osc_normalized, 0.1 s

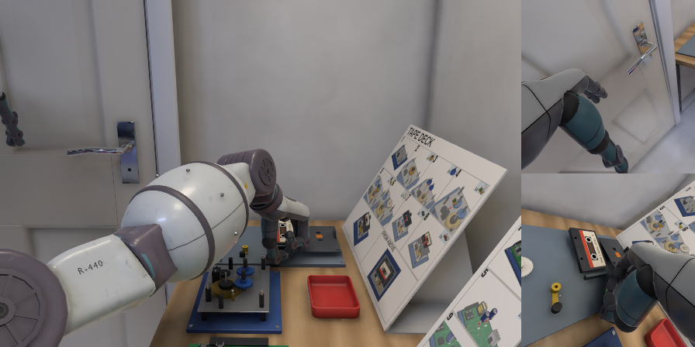R 583 -642 810, 6 -3 -100, 88 -47 7, 0, tips 24 43 133, 27 68 135, 9 54 86. L 412 -63 1054, 0 0 -100, -100 0 0, 119, tips 21 13 152, 30 -130 154, 6 -130 154. Camera -201 -844 1215, 92 30 -26, 31 -95 -1

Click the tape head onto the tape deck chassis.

[-0.004, 0.001, 0.046, 0.000, 0.000, 0.000, 1.00, 0.000, 0.000, 0.000, 0.000, 0.000, 0.000, 0.000, 0.000, 0.000, 0.000, 0.000, 0.000, 0.000, 0.000, 0.000, -1.00, 0.000, 0.000, 0.000, 0.000, 0.000, 0.000, 0.000, 0.000, 0.000]
